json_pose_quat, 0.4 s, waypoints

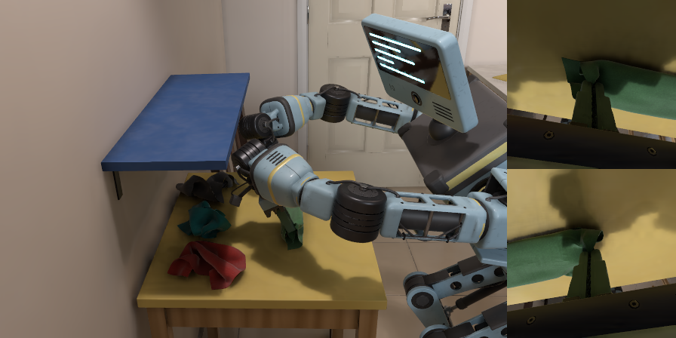R 565 -101 43, -43 0 -90, 0 -100 0, 2. L 566 103 43, -43 0 -91, 1 -100 0, 3. Base. Camera 561 1156 715, 8 -90 -44, -100 -6 -5
{"right": {"position": [0.565, -0.101, 0.043], "rotation": [0.002, -0.975, 0.000, 0.221], "gripper": 0.002}, "left": {"position": [0.566, 0.103, 0.043], "rotation": [0.000, -0.976, -0.003, 0.218], "gripper": 0.003}, "base": [0.000, 0.000, 0.000]}

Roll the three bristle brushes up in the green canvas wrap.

{"right": {"position": [0.567, -0.101, 0.042], "rotation": [0.002, -0.976, 0.001, 0.217], "gripper": 0.003}, "left": {"position": [0.568, 0.103, 0.041], "rotation": [0.001, -0.977, -0.003, 0.215]}, "base": [0.000, 0.000, -0.001]}
